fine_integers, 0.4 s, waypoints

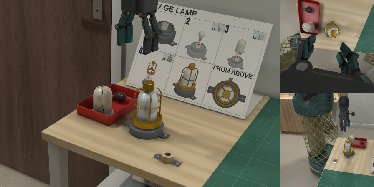R 609 -340 265, 1 0 -100, 19 -98 0, 75. Camera -117 -1219 678, 58 69 -44, 78 -63 5
60935,-34011,26480,-31276,-2955,-85,7469

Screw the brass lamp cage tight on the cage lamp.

done
